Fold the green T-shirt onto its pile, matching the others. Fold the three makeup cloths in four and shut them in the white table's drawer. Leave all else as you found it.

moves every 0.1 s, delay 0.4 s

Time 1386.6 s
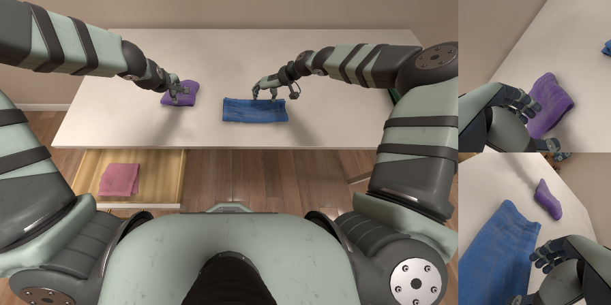C566 R534630366500600499404500528052t512507604i518572605m504571605r490572602e580547304 L450612354500600500501500400041t513487604i518434605m504434605r490434602e422515283 E500566

R493506496500492500500 L481499486
R496503497500496500500 L490499493
hold
L501499499
hold
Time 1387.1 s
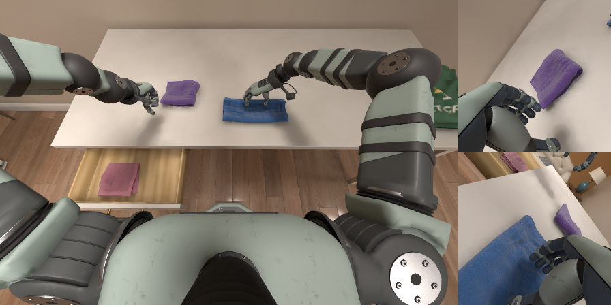C566 R528635364500600499400500502052t512507604i518572605m504571605r490572602e574552308 L433612343500600500501500400041t513487604i518434605m504434605r490434602e409514272 E500566

R501499499
L500499499
hold
hold
L501499500
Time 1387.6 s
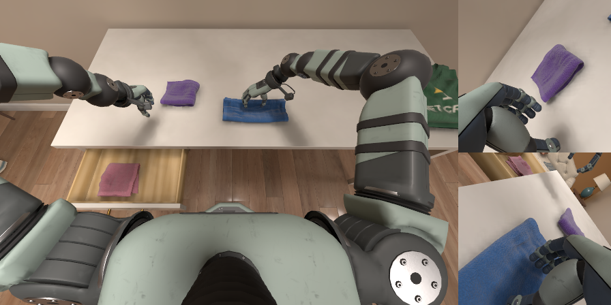C566 R527635364500600499400500500052t512507604i518572605m504571605r490572602e573552308 L431612342500600500501500400041t513487604i518434605m504434605r490434602e408514271 E500566

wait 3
R500502499
R500506500
R501510500 L500499499
R501513500
R500514499
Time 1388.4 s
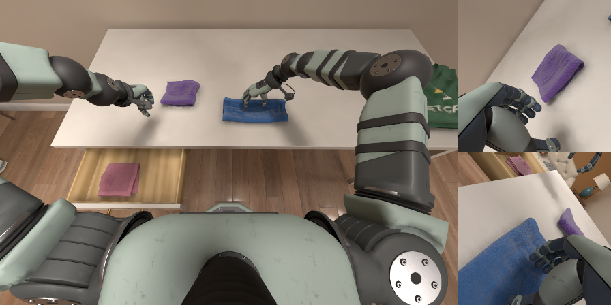C566 R527636364500600499400500500052t512507604i518572605m504571605r490572602e573553308 L431611342500600500501500400041t513487604i518434605m504434605r490434602e409514271 E500566

R500514499
R500511499
R500507499
R501505498
hold
